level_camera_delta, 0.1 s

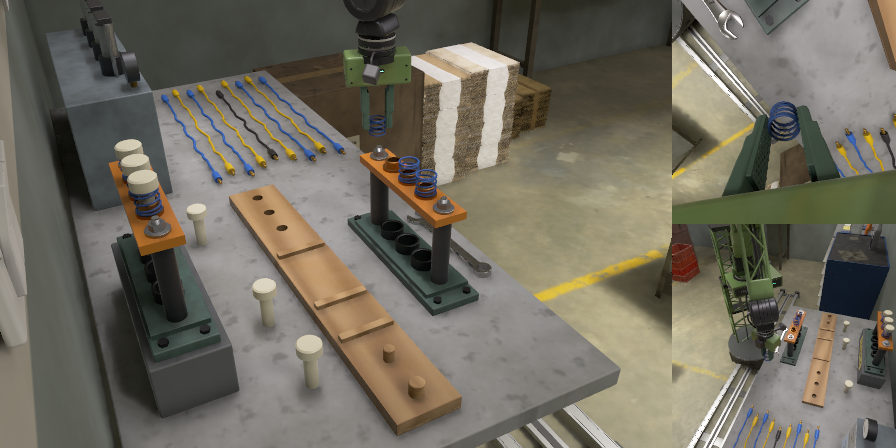R 56 467 1069, 0 100 1, -100 0 -9, 30. Base. Camera 600, -2 53 85, 100 4 0

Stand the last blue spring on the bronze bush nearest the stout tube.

R504473455500500500490 B500500500
